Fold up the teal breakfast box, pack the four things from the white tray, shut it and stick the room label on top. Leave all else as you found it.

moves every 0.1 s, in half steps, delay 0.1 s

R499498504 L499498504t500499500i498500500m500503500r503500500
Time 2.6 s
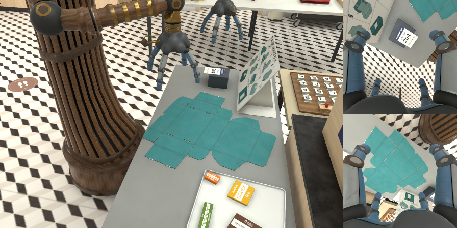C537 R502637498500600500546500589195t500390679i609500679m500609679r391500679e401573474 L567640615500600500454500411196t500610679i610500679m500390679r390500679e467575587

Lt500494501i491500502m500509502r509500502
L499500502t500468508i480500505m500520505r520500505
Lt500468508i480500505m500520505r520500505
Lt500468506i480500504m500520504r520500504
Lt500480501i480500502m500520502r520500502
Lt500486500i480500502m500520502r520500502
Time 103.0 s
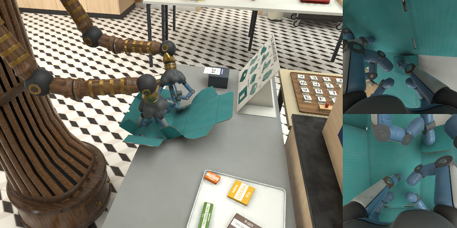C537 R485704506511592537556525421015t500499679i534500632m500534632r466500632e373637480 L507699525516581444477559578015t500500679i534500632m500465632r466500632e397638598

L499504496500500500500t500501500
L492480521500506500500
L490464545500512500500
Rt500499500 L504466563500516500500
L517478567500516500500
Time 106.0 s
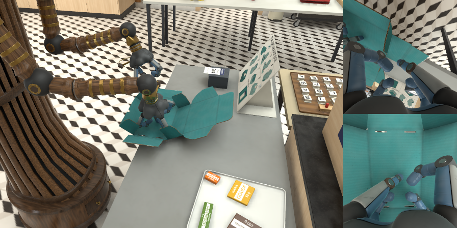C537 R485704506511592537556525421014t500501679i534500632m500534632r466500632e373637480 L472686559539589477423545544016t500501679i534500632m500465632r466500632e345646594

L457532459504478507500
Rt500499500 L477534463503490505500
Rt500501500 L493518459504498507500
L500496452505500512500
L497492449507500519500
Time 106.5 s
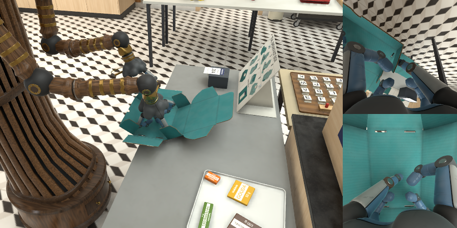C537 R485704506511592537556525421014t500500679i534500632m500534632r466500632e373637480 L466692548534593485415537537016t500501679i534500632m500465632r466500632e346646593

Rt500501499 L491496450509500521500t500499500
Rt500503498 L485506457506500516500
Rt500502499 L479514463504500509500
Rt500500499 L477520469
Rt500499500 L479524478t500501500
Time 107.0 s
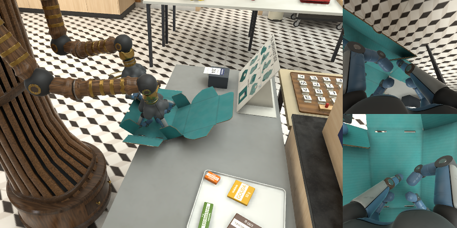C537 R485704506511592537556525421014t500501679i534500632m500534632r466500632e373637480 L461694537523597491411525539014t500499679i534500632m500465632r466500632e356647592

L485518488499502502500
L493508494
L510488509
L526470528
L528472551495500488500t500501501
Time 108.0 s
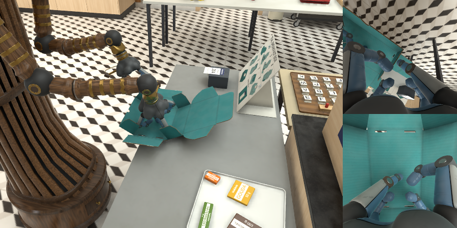C537 R485704506511592537556525421015t500500678i534500632m500534632r466500632e373637480 L455689550544588482417548529015t500500678i534500632m500465632r466500632e327643594

Rt500502499 L417514469482470483500e383462533
L428530453479464484500e408466533
Rt500501500 L443544443480466488500e441476519
Rt500501500 L461556438484474491500e477488510
L490556437489482495500e513506499
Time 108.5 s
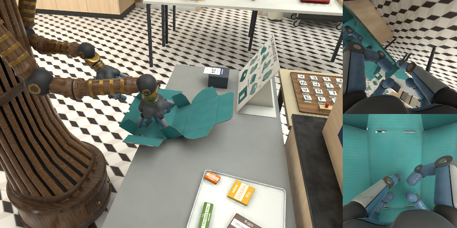C537 R485704506511592537556525421014t500500679i534500632m500534632r466500632e373637480 L439698538559579483420559495015t500500678i534500632m500465632r466500632e307636600

L519550439492490500500e548522492
L538530452495494503500e561524488
L542504466497496503500
L540480476498502501500
L534464480501512498500
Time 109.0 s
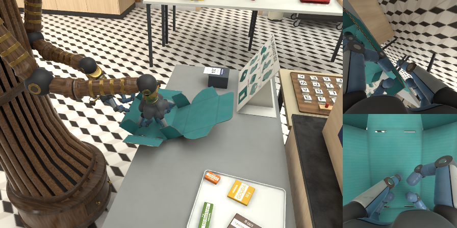C537 R485704506511592537556525421015t500500679i534500632m500534632r466500632e373637480 L448703526560578483420559488015t500500678i534500632m500465632r466500632e320641597

L531460486506522491500
L528464489512530485500
L530470489516530478500
L533478486519526474500t500499500
L535484487516520479500
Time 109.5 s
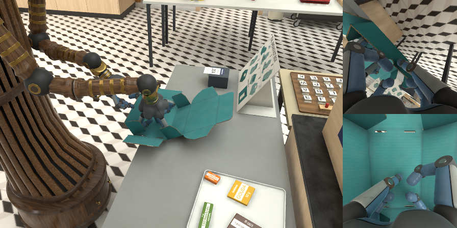C537 R485704506511592537556525421014t500500679i534500632m500534632r466500632e373637480 L457694522567571477430570515017t500502680i534500632m500465632r466500632e326643599

Rt500500499 L536490489509512488500
L533496492502504492500t500497498
L526500495t500497498
Rt500499500 L500500500498498499500t500496498
Rt500499500 L465500507496496505500t500496498
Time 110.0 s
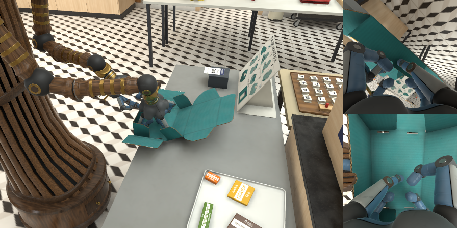C537 R485705506511592537556524421011t500504676i534500632m500534632r466500632e373637480 L463693520570568477436573521017t500502680i534500632m500465632r466500632e330644599

Rt500499501 L449506511490488514500
L455514515484480521500t500496498
Rt500498502 L442524530489498518500
L417532552500526506500t500497498
Rt500496503 L432524546504528499500t500501500
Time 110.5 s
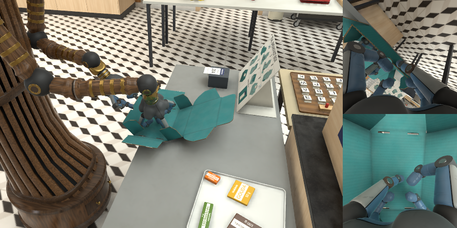C537 R485705506512592536556524421010t500504676i534500632m500534632r466500632e373637480 L446698528561574471427566518013t500497677i534500632m500465632r466500632e316640604

L471510521t500502501
Rt500494504 L495502503t500503502
Rt500492505
Rt500490506
Rt500490506
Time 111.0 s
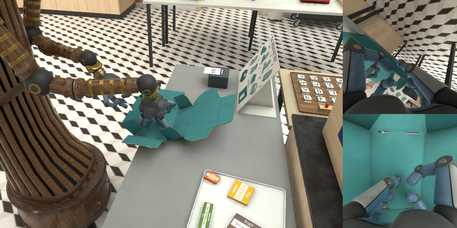C537 R485705505512592536556524421011t500504677i534500632m500534632r466500632e373637480 L443699530559574469428566522015t500500679i534500632m500465632r466500632e313638607

Lt500501498i493500503r507500503
Rt500491504
Rt500491505 Lt500499497i504500506r496500506
Lt500493493i509500508r490500508
Rt500488506 Lt500491492i510500508r489500508
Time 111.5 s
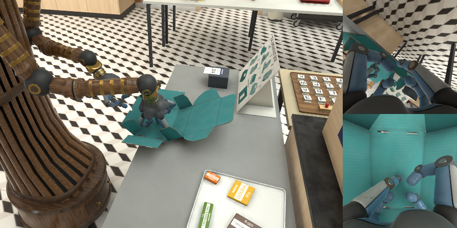C537 R485704505512592536556524421011t500503677i534500632m500534632r466500632e373637480 L443699530559574469428566522013t500498675i534500638m500465632r466500638e313638607

Rt500489505 Lt500492492i509500507r491500507
Lt500493492i507500506r494500506
Rt500487506 Lt500493491i506500506r495500506
Lt500493490i504500505r497500505
Lt500494490i504500505r497500505
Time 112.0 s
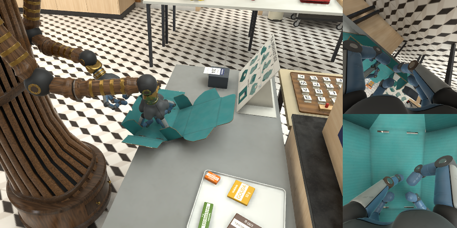C537 R485705505512592536556524421013t500502677i534500632m500534632r466500632e373637480 L443699530559574469428566522000t500485660i544500648m500465632r455500648e313638607

Li504500505r497500505
Lt500498497i504500505r496500505
Li503500505r496500505
L501498502500502500500i503500505r496500505
R489518503500500500500 L504496509503508503500i504500505r496500505
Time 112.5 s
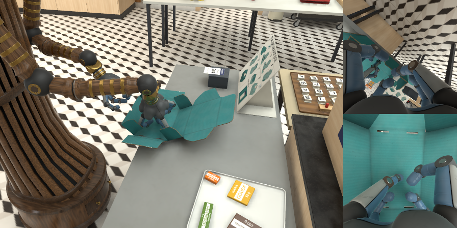C537 R485705505512592536556524421013t500502677i534500632m500534632r466500632e373637480 L443699530559574469429566522000t500481654i550500656m500465632r450500656e313638607

R489518503499500498500t500488507 L505492514507512504500i504500505r496500505
L507490514507514506500i504500504r496500504
R489518503498498499500t500487507 L510490517507516506500i505500504r496500504
R489518503499498498500t500485507 L511488520509520506500i505500504r495500504
L512486524510520509500i505500504r495500504
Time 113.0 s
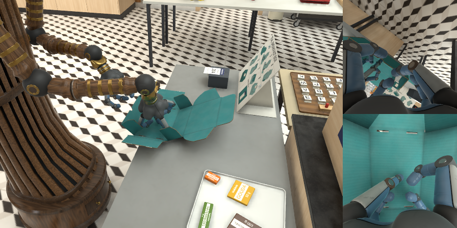C537 R485704505515592535557521420013t500502678i534500632m500534632r466500632e370638480 L445697535551579466430561538000t500481654i557500663m500465632r444500663e318640609

R489518503498500499500 L512486524512522509500i504500504r495500504
R489518503499500498500t500485507 L512486524512524509500i505500504r495500504
Rt500485507 L512486524512524509500i505500504r495500504
R488518505498498499500 L514484525512522509500i505500503r495500503
Rt500484507 L514486525512522509500i505500503r495500503
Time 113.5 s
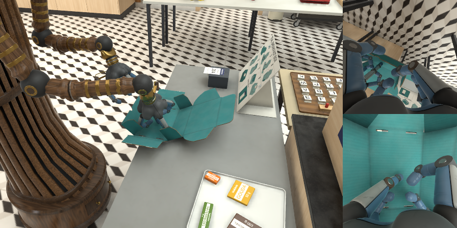C537 R485704505518592535557519420014t500501678i534500632m500534632r466500632e368639480 L448693542536587466436550559000t500481654i564500669m500465632r436500669e328643609

L516486525512524509500i505500503r495500503
L519486528512524509500i505500503r495500503
L523486529510524509500i505500503r495500503
L530488529511524507500i506500503r494500503
L536488528511524507500i506500502r494500502
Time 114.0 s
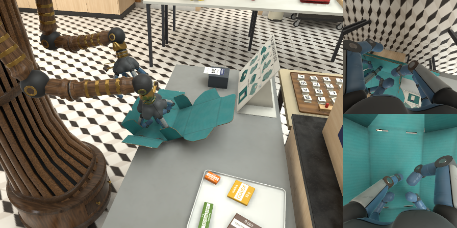C537 R485704505518592534557518420014t500501678i534500632m500534632r466500632e368639480 L454690549522592468449539577000t500481654i572500674m500465632r427500674e341646604

L538490527509524506500i506500502r494500502
R491518504 L538490527507522504500t500500499i506500502r494500502
L539494525505518504500t500499498i506500502r494500502
L541496524504516501500i506500502r494499502
L544496522500516500500i506500502r494499502
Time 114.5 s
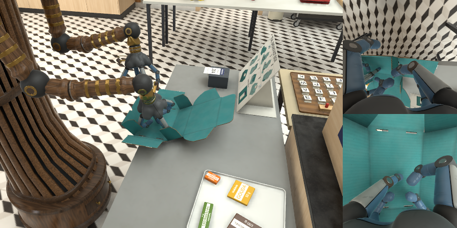C537 R485704505518592534557519420014t500500678i534500632m500534632r466500632e368639480 L465688556513594470465533588000t500480652i582500677m500465632r418500677e357647598

L542498520498516499500t500500501i506500501r494500501
L543500518496518499500i506500501r494500501
Rt500485507 L545502516492520500500t500499497i506500501r493500501
Rt500486507 L546504514490520499500t500500497i506500501r494500501
L544504512488520499500t500500497i506500501r494500500
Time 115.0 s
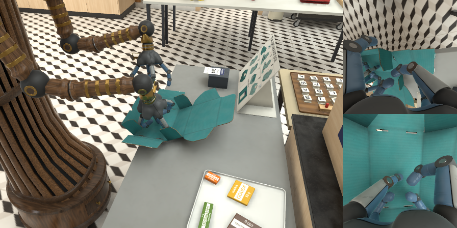C537 R485704505518592534557519420014t500500678i534500632m500534632r466500632e368639480 L477688561506592462481538590000t500480651i592500679m500465632r408500679e371645594

Rt500487507 L541506509484520498500t500500498i506500500r493500500
Rt500486507 L540508505482520497500i507500500r494500500
L537510502482520497500i507500500
Rt500484507 L535512495482518499500t500500501i506500500
L534516490482518499500i506500499
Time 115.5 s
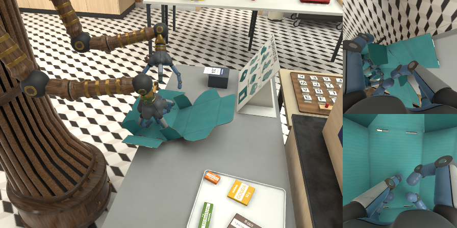C537 R485704505518592534557519420013t500501678i534500632m500534632r466500632e368639480 L488691561498584446499554584000t500479649i602500679m500465632r401500679e386642592

L536518489482518499500i507500499
L535518485481518501500t500500501i507500499
L534520480483518502500i506500499
L533520476483516502500i506500499
L532520473485514502500i505500499
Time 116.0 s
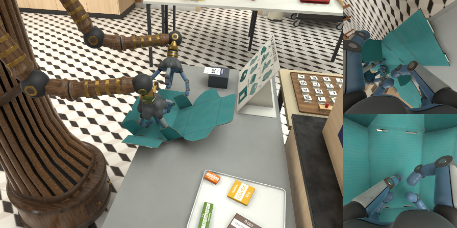C537 R485704505518592534557519420014t500501678i534500632m500534632r466500632e368639480 L498697555485573433512568572000t500480650i611500677m500465632r400500679e405634591

Rt500484507 L527520470489512503500
L522520466491510502500
L517516467493510502500
L513514468496508501500
Rt500484508 L508510469496506499500
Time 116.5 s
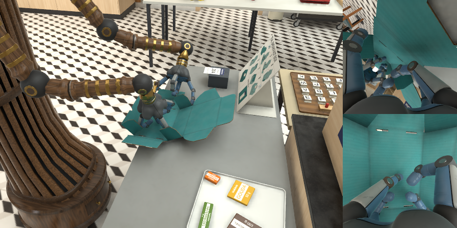C537 R485704505518592534557519420014t500500678i534500632m500534632r466500632e368639480 L503702546475566429518576563000t500480650i615500677m500465632r400500679e421624590

L502508469498506499500
L500506471498506499500
L499504475
L497502481501502498500
L492498485499502498500
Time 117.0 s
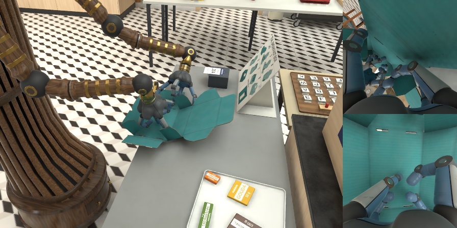C537 R485704505518592534557519420014t500500679i534500632m500534632r466500632e368639480 L504704539472564429521577561000t500480650i615500677m500465632r400500679e426620588

L481490495493504494500
L472484505489504489500
L476484504485506488500t500500499
Rt500484507 L482486499485510486500t500499495r502498501
L480488499485512479500t500498495r506493502
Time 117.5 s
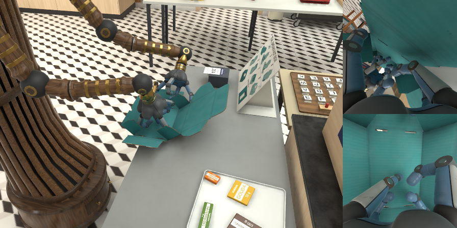C537 R485704505518592534557519420015t500500679i534500632m500534632r466500632e368639480 L499701539474560424531579552000t500482653i615500677m500465632r396506677e417627588

L471492498486512475500t500498495r510487503
L467500499490508477500t500498497r510486502
Rt500485507 L473502499493504481500t500499500r509487501
L484502500496502491500t500500502r505494501
Rt500486506 Lr500503500
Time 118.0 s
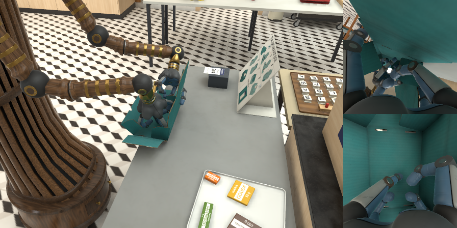C537 R485704505518592534557519420016t500499680i534500632m500534632r466500632e368639480 L493701539481558421547576544000t500479648i615500677m500465632r405492680e405634589

Rt500487506 Lt500501500r496511499
Lr493513498
Lt500500501r493513497
Lr495511497
Rt500486506 Lr499504499
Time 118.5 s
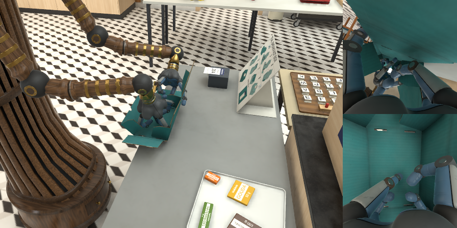C537 R485704505518592534557519420016t500499680i534500632m500534632r466500632e368639480 L493701539480558421547577544000t500480650i615500677m500465632r395509677e406634589

Lt500500501r504494502
L494498498499494498500r510487505
L487498494499486496500r512487505
L482496489499482496500r513486504
L485496486499482498500r512486503
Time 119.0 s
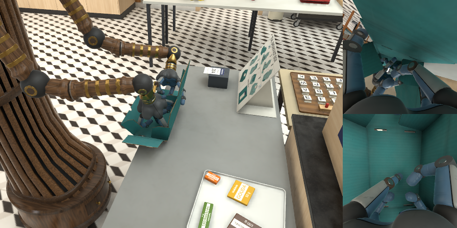C537 R485704505518592534557519420016t500499680i534500632m500534632r466500632e368639480 L491700538488558419544576548000t500480651i615500677m500465632r403498680e398637589

Rt500485506 L488494484499484504500r508490501
L491490487501486513500t500499496r503496500
Rt500486506m500501500 L491484487502490517500t500500497r498503498
Rt500488506 L495480488503494519500t500500498i498498501r493510496
L497480489503496519500t500500502i496494501r491513495
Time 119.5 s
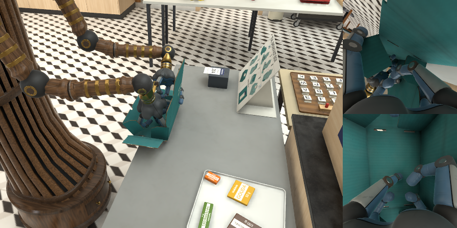C537 R485704505518592534557519420016t500498680i534500632m500534632r466500632e368639480 L490698535491558419529580553000t500480647i617503676m500465632r402497679e393639589

L498480491503496519500i494491502r490513495
Rt500488505 L499484496502496515500t500500502i493488502r492510497
L501488498502498509500i493488503r498502501
Rt500487505 L501492498i494492503r507491505
Rt500489505
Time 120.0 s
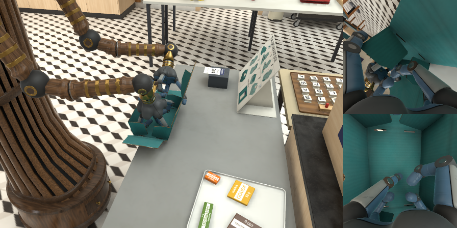C537 R485704505517592534557519420017t500498679i534500632m500535632r466500632e368639480 L489695535486557419519581555000t500479650i612494678m500465632r393509676e396638588

R493520504 Lt500500501i504509499r511487504
Li506513497r515486504
Rt500489505 Li508513495r517486503
Rt500490505 L499498498502500501500i505511496r516489503
L499498498i500504499r510497501
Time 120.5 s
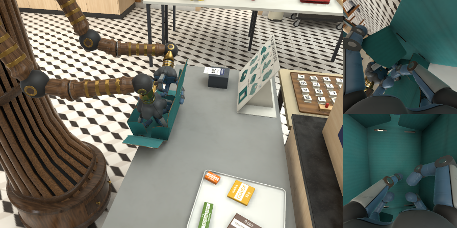C537 R485704505517592535557519420016t500499679i534500632m500535632r466500632e368639480 L489694535487557419518582555000t500480651i620508673m500465632r406492680e396638588

Lt500500497i494495503r503505501
Rt500490504 Lt500500499i498490502r498508499
Rt500490504 Lt500500497i487491505r510511501
Lt500501498i480490508r512510501
Rt500492505 L499498498t500500498i480487507r511507501
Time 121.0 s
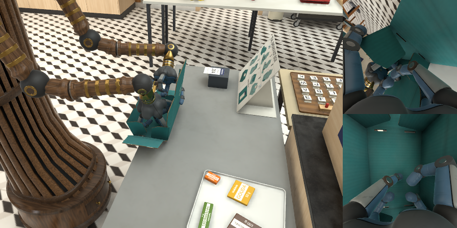C537 R485704505517592535557519420016t500499678i534500632m500535632r466500632e368639480 L489694535486558419519581555000t500480648i614504676m500465632r407501680e396638588

Lt500499498i480486506
Lt500498495i480487504
Lt500498494i480493504
Rt500490505 Lt500498494i480501504r509504501
Rt500489505
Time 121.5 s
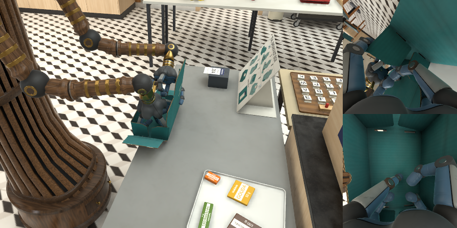C537 R485704505517592535557519420015t500500679i534500632m500535632r466500632e368639480 L489694534486557419519581555000t500479644i593492682m500465631r407503680e396638588

hold
Rt500488505
Rt500489505
Rt500490504
hold
R491498502496500501500t500491504
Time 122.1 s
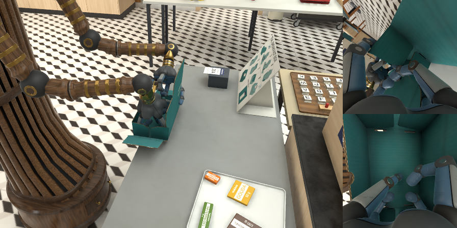C537 R485704505518592535557519420016t500499679i534500632m500535632r466500632e368639480 L489694534486558420519581555000t500479643i590493683m500465631r408504680e396638588

R489462501491498504500
R485424496485496502500t500497502 L498502499t500501506
R476398483480494497500t500507497 Lt500501507
R460406464475488491500t500509496 L498502499t500501507
R448422440475482487500 Lt500502505i491502501
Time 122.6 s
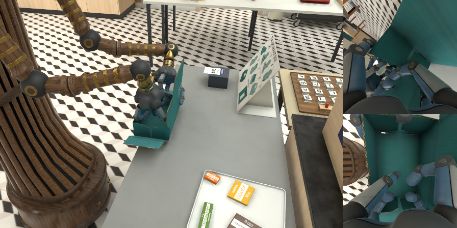C537 R481688502518596523560508420021t500494682i534500632m500535632r466500632e364640481 L489694534486558419518581555000t500479647i589493683m500465632r408505680e396638588

R436446423474478482500 Lr509502501
R430464413473474478500 Lt500503501
R425478409471472476500
R423488411469472475500
R420502414468472475500 L498504499t500501500
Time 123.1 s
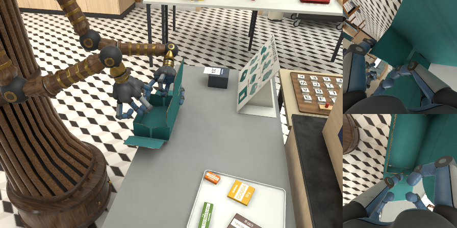C537 R463676480534594505575476438016t500499679i534500632m500535632r466500632e338646479 L489694534486558419518581555000t500479647i588493683m500465632r408505680e396638588

R418516420467472477500 Lt500502498
R420532427465472476500 Lt500504500
R430552431464472474500e352482497 Lt500506502
R447568442466476474500 Lt500505501
R479578455471482478500 Lt500504500i493502501
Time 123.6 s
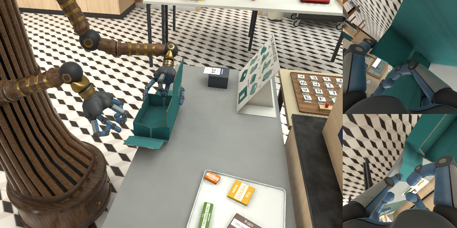C537 R444685459555582489578444471016t500499679i534500632m500535632r466500632e300643479 L489694534486558420518581555000t500480644i587493683m500466632r408505680e396638588

R512566470478488484500
R536536483486494490500
R539512492
R521502498499500498500
hold
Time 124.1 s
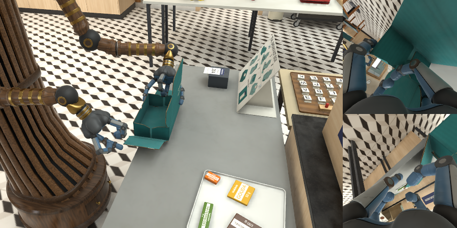C537 R450696453564575483573433486016t500499679i534500632m500535632r466500632e301644479 L489694534486558420518581555000t500482641i587494683m500466631r408505680e396638588

hold
hold
hold
hold
R519494497500498500500
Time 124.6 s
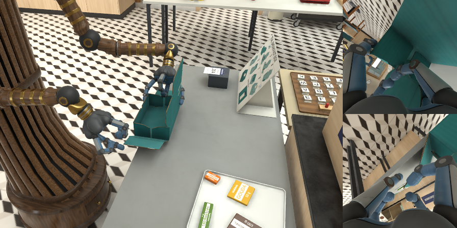C537 R450696453565574483573433486016t500499679i534500632m500535632r466500632e301643479 L489694534486558420518581555000t500482641i587494683m500466631r408505680e396638588

R537490493
R530488496
R514482502
R518460511502500499500
R535438522504500499500
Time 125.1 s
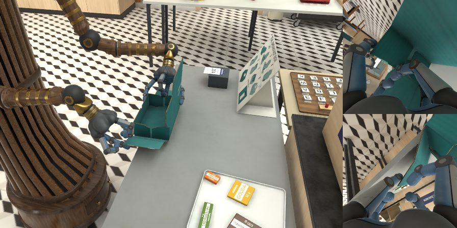C537 R456692452565574484573433486016t500499679i534500632m500535632r466500632e308645478 L489694534486558420518581555000t500482641i587494683m500466631r408505680e396638588

R552430537505500504500
R561430550506500508500t500501499
R560438562508500510500
R553448572509500511500
R543464578511500511500
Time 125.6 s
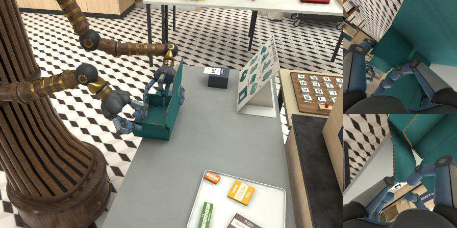C537 R471675465561578488576438482015t500500678i534500632m500535632r466500632e330647479 L489694534486558420518581555000t500482642i587494683m500466631r408505680e396638588

R533480575511498511500
R518490546
R504496516503500503500
hold
Rt500500501
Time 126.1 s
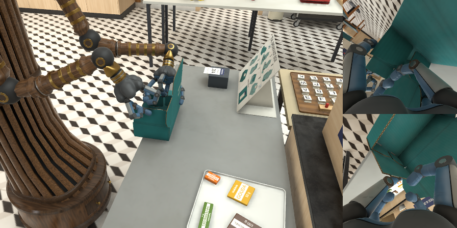C537 R477671478556583494580444479015t500500678i534500632m500535632r466500632e339646480 L489694534486558420518581555000t500482641i587494683m500466631r408505680e396638588

hold
hold
R505502526501500502500
R513506553502498507500
R513512553501498511500
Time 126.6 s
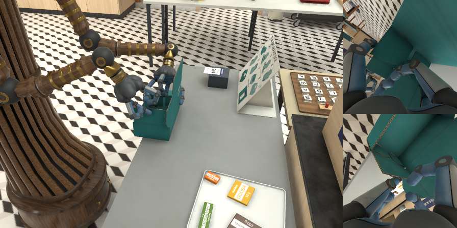C537 R478672482555584495581446478015t500500679i534500632m500535632r466500632e342646480 L489694534486558420518581555000t500482641i587494683m500466631r408505680e396638588

R510518540503498513500t500499500
R508524531503498513500
R505530526503498513500t500497501
R503532519499500512500t500498500
R502532515495500511500
